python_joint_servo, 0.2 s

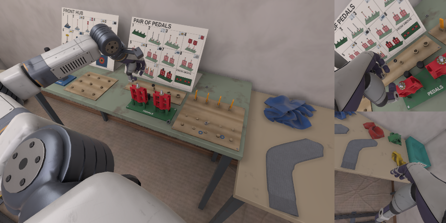R joints 62 101 -41 120 -89 71 -156, 425 -441 254, 0 0 -100, 100 0 0, 96, tips 15 -12 123, 21 106 124, 4 106 125, -13 107 122, -28 104 102. L joints 116 109 -107 113 69 -67 27, 407 571 137, 0 0 -100, -94 -35 0, 15, tips 17 -26 106, 17 -68 108, 7 -43 74, -10 -40 66, -22 -39 60. Torso joints 678. Base. Head 47 46. Camera 104 59 535, 47 51 -72, 74 -68 0
right.servo_j([1.080, 1.762, -0.722, 2.100, -1.560, 1.242, -2.720])
right.gripper.move(0.096)
right.move_thumb(0.015, -0.012, 0.123)
right.move_index(0.021, 0.106, 0.124)
right.move_middle(0.004, 0.106, 0.125)
right.move_ring(-0.013, 0.107, 0.122)
right.move_little(-0.028, 0.104, 0.102)
left.servo_j([2.033, 1.906, -1.875, 1.965, 1.206, -1.166, 0.466])
left.gripper.move(0.015)
left.move_thumb(0.017, -0.026, 0.106)
left.move_index(0.017, -0.068, 0.108)
left.move_middle(0.007, -0.043, 0.074)
left.move_ring(-0.010, -0.040, 0.066)
left.move_little(-0.022, -0.039, 0.060)
torso.move(0.678)
base.move(0.000, 0.000, 0.000)
head.move(0.828, 0.800)

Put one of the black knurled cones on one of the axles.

left.servo_j([2.009, 1.803, -1.932, 1.787, 1.329, -1.028, 0.264])
left.move_ring(-0.010, -0.040, 0.065)
left.move_little(-0.021, -0.039, 0.060)
